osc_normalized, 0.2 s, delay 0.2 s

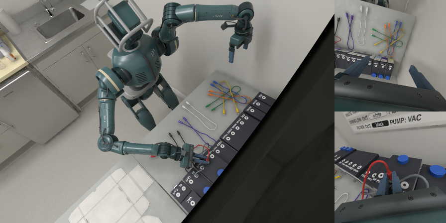R 650 -149 132, 73 54 -41, 59 -80 0, 11. L 477 323 373, 0 0 -100, 0 100 0, 110. Base. Camera 842 -365 1039, -50 27 -82, 69 70 -19

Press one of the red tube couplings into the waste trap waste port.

[-0.004, -0.006, -0.038, -0.002, 0.008, 0.001, 1.00, 0.000, 0.000, 0.000, 0.000, 0.000, 0.000, -1.00, 0.000, 0.000, 0.000]
